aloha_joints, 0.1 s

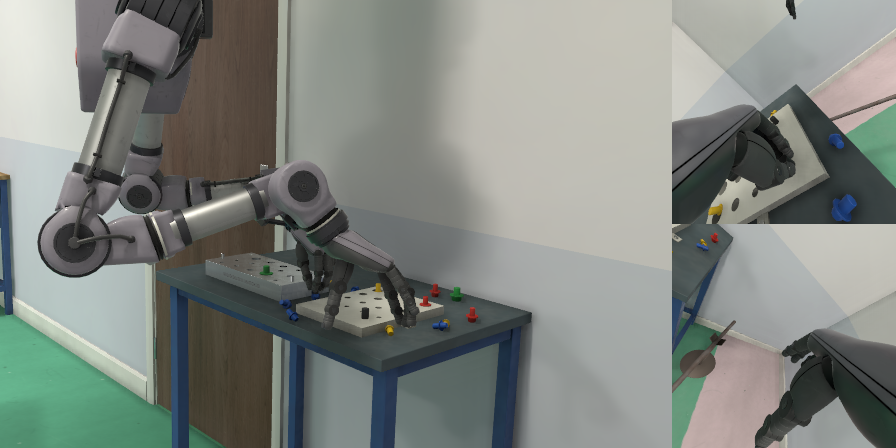R joints -25 12 134 0 -72 0, 335 -330 159, 1 -19 -98, 100 8 -1, 96, tips 15 -12 123, 26 105 124, 5 106 125, -16 106 122, -40 102 103. L joints -15 16 113 49 -72 -54, 358 233 59, 5 -7 -100, -54 84 -9, 6, tips 15 -36 124, 21 -56 125, 5 -58 125, -11 -41 59, -27 -38 54. Torso joints 614. Base. Camera 64 -1371 500, 20 96 -18, 98 -20 3
[-0.254, 0.281, 1.980, 0.852, -1.253, -0.945, 0.06, 0.015, -0.036, 0.124, 0.021, -0.056, 0.125, 0.005, -0.058, 0.125, -0.011, -0.041, 0.059, -0.027, -0.038, 0.054, -0.437, 0.210, 2.339, -0.001, -1.257, 0.005, 1.00, 0.015, -0.012, 0.123, 0.026, 0.105, 0.124, 0.005, 0.106, 0.125, -0.016, 0.106, 0.122, -0.040, 0.102, 0.103, 0.614, 0.000, 0.000, 0.000]

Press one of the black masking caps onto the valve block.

[-0.352, 0.492, 2.029, 0.967, -1.082, -0.811, 0.00, 0.018, -0.063, 0.112, 0.020, -0.042, 0.119, 0.005, -0.045, 0.119, -0.011, -0.041, 0.058, -0.027, -0.038, 0.053, -0.436, 0.210, 2.338, -0.002, -1.257, 0.004, 1.00, 0.015, -0.012, 0.123, 0.026, 0.105, 0.124, 0.005, 0.106, 0.125, -0.016, 0.106, 0.122, -0.040, 0.102, 0.103, 0.614, 0.000, 0.000, 0.000]
